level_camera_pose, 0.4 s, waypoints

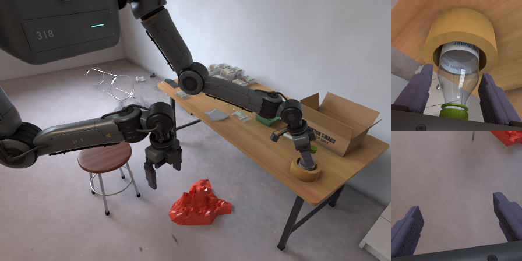R -88 548 538, 0 100 0, 65 0 76, 94. L 439 601 692, 48 87 -14, 28 0 96, 62. Base. Camera 1155, 1 57 82, 100 -2 0
R478637384500600500565500576094 L610650423548587486528500596062 B500500500

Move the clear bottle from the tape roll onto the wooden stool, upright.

L611653423548587486528500596057
